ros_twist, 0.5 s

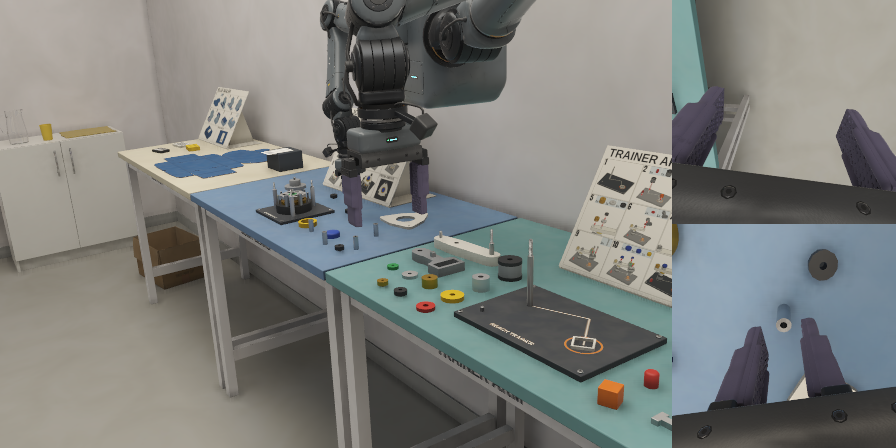R 121 -406 69, 0 0 -100, -73 -68 0, 30. L 349 600 322, 0 0 -100, 99 13 0, 94. Base. Camera 652 1496 601, -23 -93 -30, -96 26 -7

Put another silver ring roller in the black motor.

right_twist: {linear: {x: 0.001, y: 0.000, z: -0.054}, angular: {x: 0.00, y: 0.00, z: 0.00}}
right_gripper: {position: 0.030}
left_twist: {linear: {x: 0.000, y: 0.000, z: 0.000}, angular: {x: 0.00, y: 0.00, z: 0.00}}
left_gripper: {position: 0.094}
cmd_vel: {linear: {x: 0.000, y: 0.000}, angular: {z: 0.000}}
